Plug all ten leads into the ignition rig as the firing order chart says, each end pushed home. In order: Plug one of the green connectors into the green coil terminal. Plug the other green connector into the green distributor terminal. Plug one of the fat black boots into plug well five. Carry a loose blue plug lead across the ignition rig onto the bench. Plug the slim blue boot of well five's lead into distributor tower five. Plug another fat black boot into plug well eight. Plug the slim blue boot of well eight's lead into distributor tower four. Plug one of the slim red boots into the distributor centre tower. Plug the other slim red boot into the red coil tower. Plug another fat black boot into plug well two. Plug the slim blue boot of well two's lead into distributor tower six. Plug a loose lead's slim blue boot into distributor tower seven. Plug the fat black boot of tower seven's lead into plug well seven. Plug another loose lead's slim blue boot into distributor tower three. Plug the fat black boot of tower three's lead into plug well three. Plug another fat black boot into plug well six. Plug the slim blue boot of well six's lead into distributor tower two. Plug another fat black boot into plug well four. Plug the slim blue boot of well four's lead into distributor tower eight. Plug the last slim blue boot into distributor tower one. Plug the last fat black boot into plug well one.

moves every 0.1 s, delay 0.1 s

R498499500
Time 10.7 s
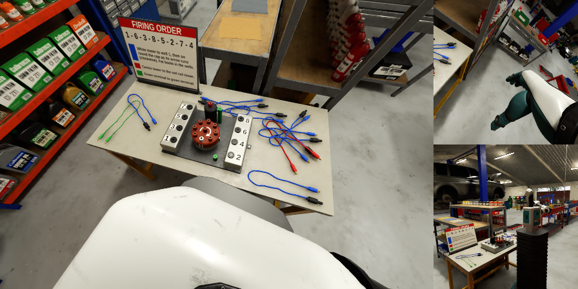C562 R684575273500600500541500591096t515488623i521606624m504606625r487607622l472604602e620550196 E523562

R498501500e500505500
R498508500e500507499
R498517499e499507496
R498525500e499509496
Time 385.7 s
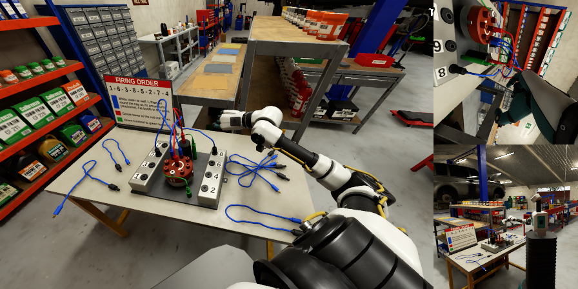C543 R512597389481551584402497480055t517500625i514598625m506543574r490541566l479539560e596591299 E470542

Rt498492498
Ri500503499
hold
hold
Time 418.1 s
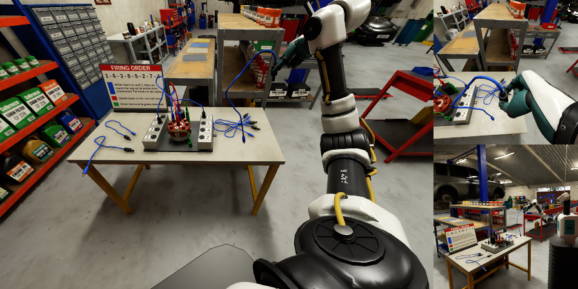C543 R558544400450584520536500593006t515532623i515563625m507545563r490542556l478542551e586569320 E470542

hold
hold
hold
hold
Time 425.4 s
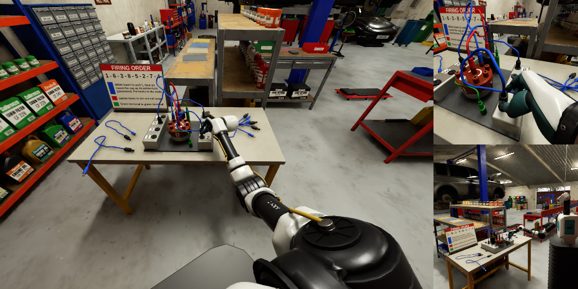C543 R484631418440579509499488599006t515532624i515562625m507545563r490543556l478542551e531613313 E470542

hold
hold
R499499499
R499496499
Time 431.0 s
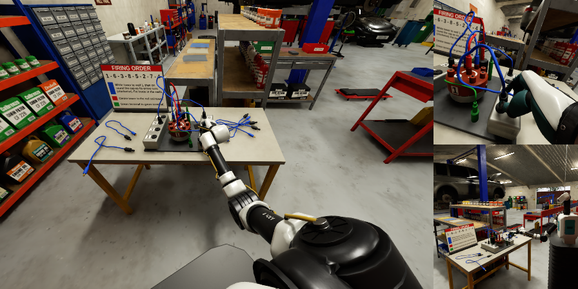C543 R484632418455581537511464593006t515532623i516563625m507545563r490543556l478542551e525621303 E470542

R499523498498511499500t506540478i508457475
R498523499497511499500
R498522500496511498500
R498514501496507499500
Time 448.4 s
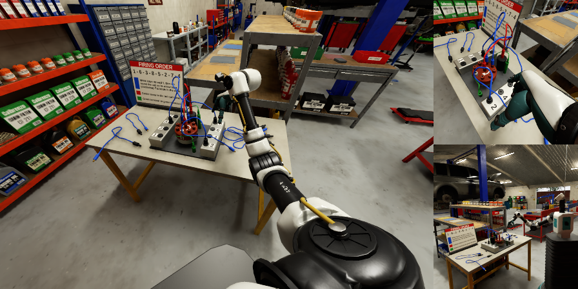C543 R504596403464591480475511596072t515488623i515605624m506544574r490540566l479539560e543597328 E470542

B498447545
B498447545
B499447544
B499447543
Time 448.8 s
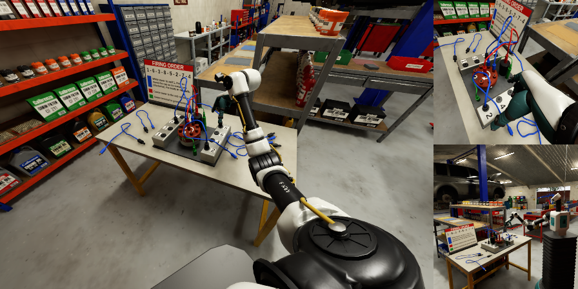C543 R503596403464591480475511596072t515488623i515605624m506544574r490540566l479539560e542597328 E470542

B498449541
B498451541
B498454539
B498456536
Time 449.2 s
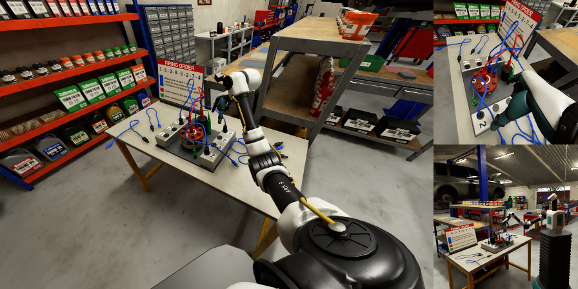C543 R503596402464591480475511596072t515488623i515605624m506544574r490540566l479539560e542597327 E470542

B499459534
B499463531
B498467527
B498471524
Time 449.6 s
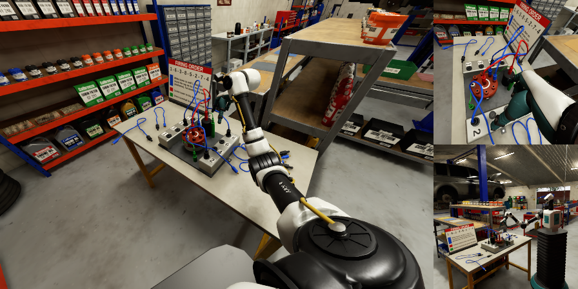C543 R503596402464591480475511596072t515488623i515605624m506544574r490540566l479539560e542597326 E470542

B499476520
B499481516
B499485512
B500490508
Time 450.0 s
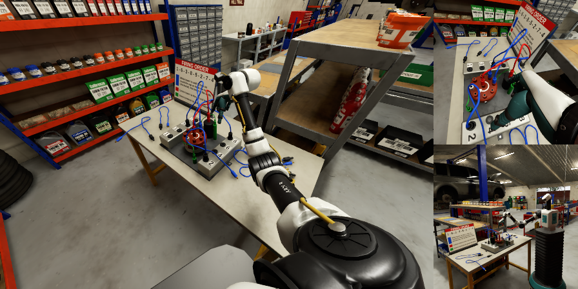C543 R503596402464591480475511596072t515488623i515605624m506544574r490540566l479539560e541597325 E470542

B500495504
hold
hold
hold
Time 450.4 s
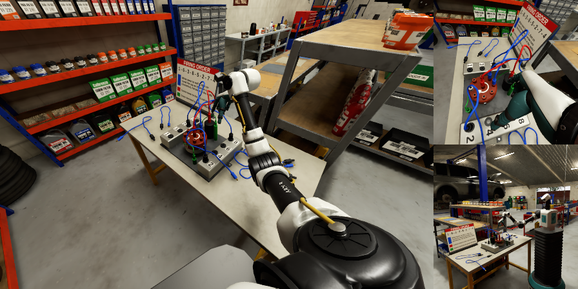C543 R503596402464591480475511596072t515488623i515605624m506544574r490540566l479539560e541597325 E470542

hold
hold
R502495496501496500500t500510502i500492502
R504491493503491499500t500514501i500488501
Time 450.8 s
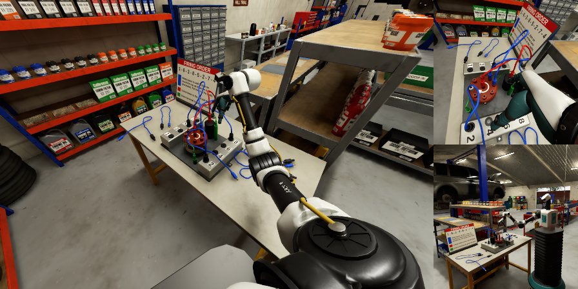C543 R503596402464591480474511596071t515488623i515605624m506544574r490540566l479539560e542597325 E470542

R506493489505487499500t500514501i500488501
R508498486506483499500i500493499
R509502485507481499500t500504497i500491489
R508502485507481499500t500507492i500489484
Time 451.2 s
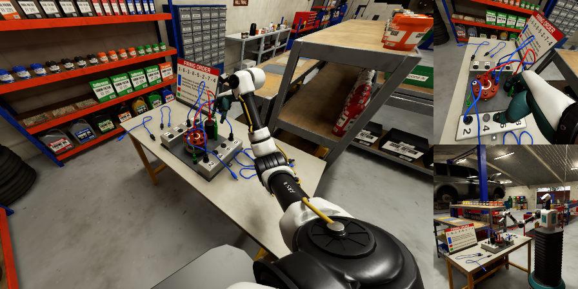C543 R506594398469593480456505590049t515503625i515590625m506544574r490540566l479539560e550597324 E470542

R507504483507481499500t501512483i501489483
R507504482507481498500i501490491
R508503482507482498500t500510489i501491497
R508502482507482499500t500509496i501495500
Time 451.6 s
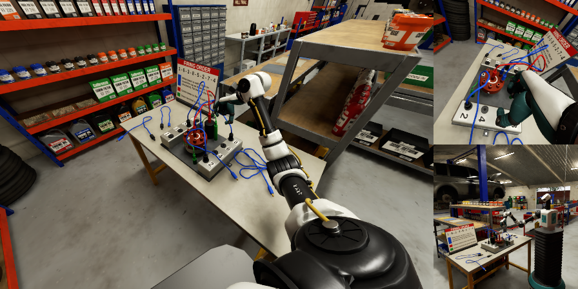C543 R510597392477596482434498575029t517515609i516575608m506544574r490540566l479539560e559598321 E470542

R508503481507481499500t499502499i500498499
R508503481508481499500t501508498i502490497m500500498r500500498l500500498
R508502480508481498500t500502500i500499500m500500501r499500500l501500500
R509502480507482498500t500501500i500500501m500500501r500500501l501500500
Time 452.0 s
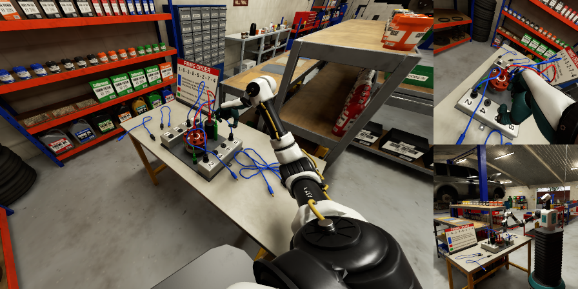C543 R513599385483598488416492554017t517523606i518567606m506544573r490540565l479539559e570596317 E470542

R510501481507482499500t500499501i499505502m500500501r500500501l500500501
R511501481506481499500
R511501481506481499500i500501500
R511502481506481499500
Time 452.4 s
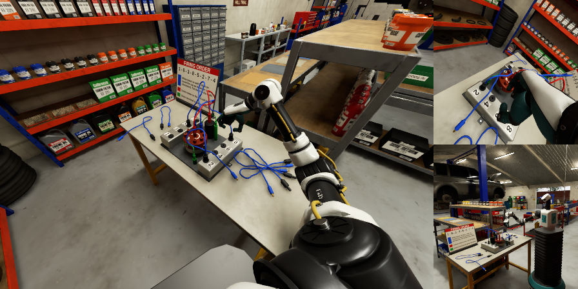C543 R518600378488599494405491530018t517523607i517571608m506544574r490540566l479539560e580592314 E470542

R511503481507481500500
R510503481507481500500
R509505482507481499500
R508508483507481499500
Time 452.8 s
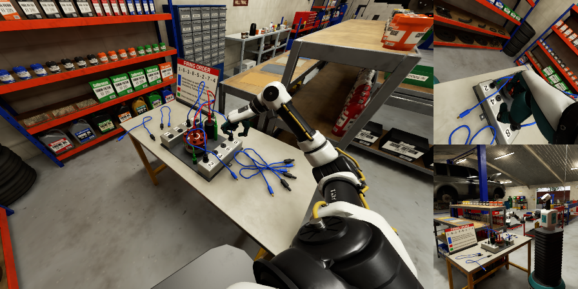C543 R522602371490599501401490502018t517523607i517570608m506544574r490540566l479539560e590586310 E470542

R506513484507482499500
R505516485507482499500
R504520486507482498500
R504524487507482498500
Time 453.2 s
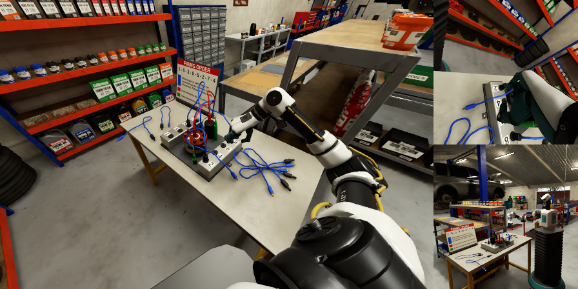C543 R525608365491599509403493476018t517523607i517570608m506544574r490540566l479539560e594583306 E470542

R503531487507482498500
R502537488507483499500
R501535492505488499500
R500527495503493499500
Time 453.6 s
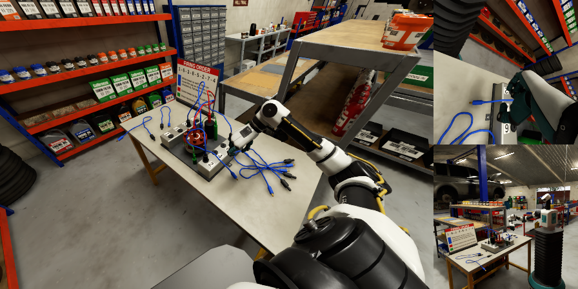C543 R526622361490598516412498452018t517523607i517570608m506544574r490540566l479539560e594589303 E470542

R499515498
hold
hold
hold
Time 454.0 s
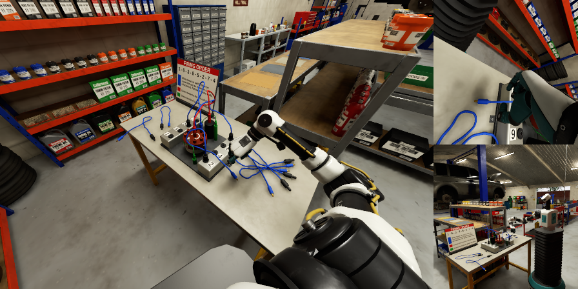C543 R526628360490598517414500449018t517523607i517570608m506544574r490540566l479539560e593592302 E470542

hold
hold
R499498500
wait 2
R499499499
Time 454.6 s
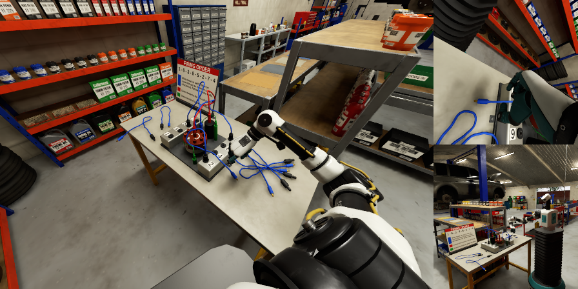C543 R526628360490598517414500449018t517523607i517570608m506544574r490540566l479539560e593592302 E470542

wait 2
R498508499501497500500t500502499i500498499
R497517499503494499500t500505498i500495498m500500498r500500498l500500498
R496524500504492498500t500502499i500498499m500500499r500500499l500500499
R497526500504491498500t500500501i500500501m500500501r500500501l501500500
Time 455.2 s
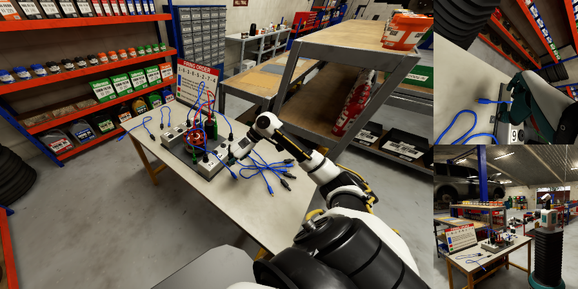C543 R525632360490598519417502445014t517526606i517568607m506544573r490540565l478539559e588598301 E470542

R497528500503491498500t500498501m500500501r500500501
R497528500504491498500i500501501m500500501l500500501
R497528500504491498500
R497527500504491498500
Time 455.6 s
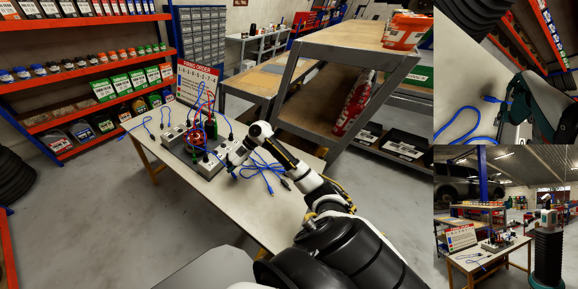C543 R524644361489597523425507435016t517525606i517569608m506544574r490540566l479539560e580608299 E470542

R497526502503493498500
R497526504502495498500
R498521503
R498515502
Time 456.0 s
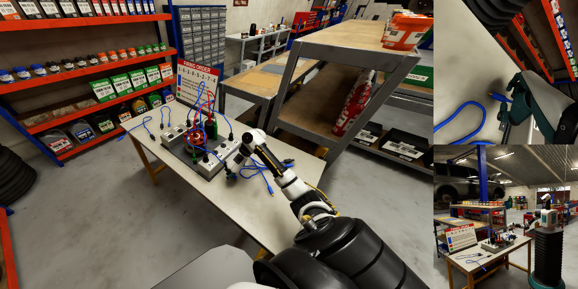C543 R523656362489596525431511428016t517525606i517569608m506544574r490540566l478539560e571615298 E470542

R499507501
hold
hold
Rt501505500i500495500
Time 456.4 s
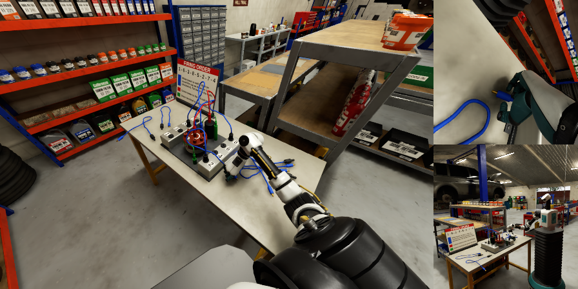C543 R523659363490596525431511428016t517525606i517569608m506543574r490540566l478539560e570616298 E470542

hold
Ri501495500
Rt500502500i500495500
Ri501495500
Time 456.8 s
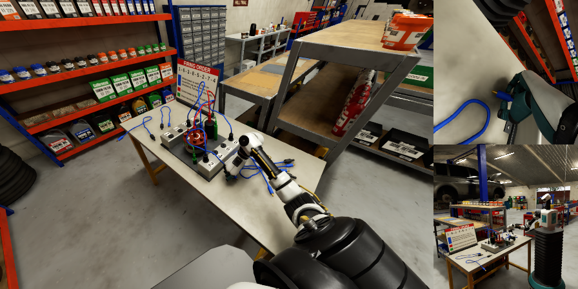C543 R523659363490596525431511428009t517529607i518564608m506543574r490540566l478539560e570616298 E470542

Rt500502500i500495500
Rt500503500i501495500
Rt500500499i500499499
Rt501509496i502491495m500500498r500500498l501500499
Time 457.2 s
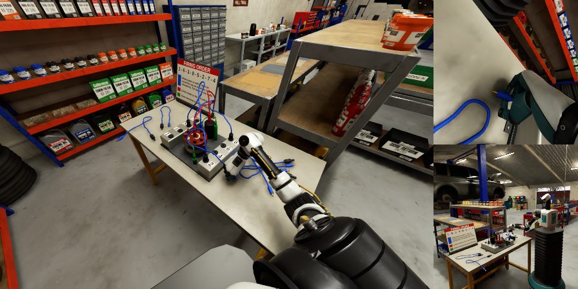C543 R523659363490596525431511428006t517531607i518559609m506543574r490540566l478539560e570616298 E470542

Rt502518490i503483488m500500497r500500497l501500497
Rt503524486i505479484m500500497
Ri504480486m500500497r500500497l501500497
R499499499t504523486i504478485m500500497r500500497l501500497
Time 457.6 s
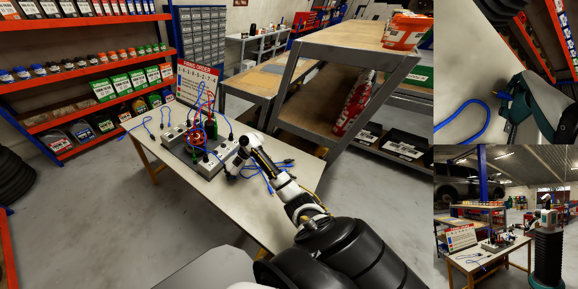C543 R523659363490596525431511428003t517533605i519558607m506544571r490540563l479539557e570616298 E470542

Rm500500497
Rm500500497r500500497l500500498
Rt503522486m500500497l500500498
hold
